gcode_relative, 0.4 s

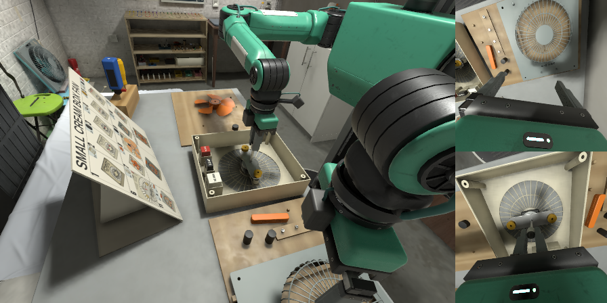R 559 19 914, 0 -1 -100, 20 98 -1, 16. L 687 351 1015, 0 1 -100, 57 82 1, 110. Base. Camera 874 393 1302, -39 -64 -66, -89 45 8

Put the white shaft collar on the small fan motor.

T1 G91 G1 X-0.1 Y-0.2 Z-9.0 A0.6 B0.0 C0.0 S0.0
